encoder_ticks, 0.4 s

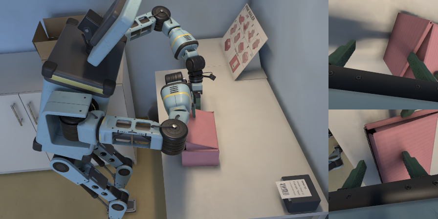R joints 104 9 -91 104 71 -90 3, 421 39 146, 18 2 -98, 98 4 18, 76. L joints 115 47 -113 105 97 -49 57, 483 170 92, 4 -38 -93, 7 -92 38, 110. Torso joints 439. Base. Camera 429 -1000 1172, -7 72 -69, 100 4 -5
3236,2148,1016,3233,2855,1022,2081,76,3354,2581,758,3243,3156,1494,2696,110,439,0,0,2048

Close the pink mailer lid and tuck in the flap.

3203,2145,1006,3199,2878,1041,2054,76,3356,2573,750,3241,3143,1486,2710,110,438,0,0,2048
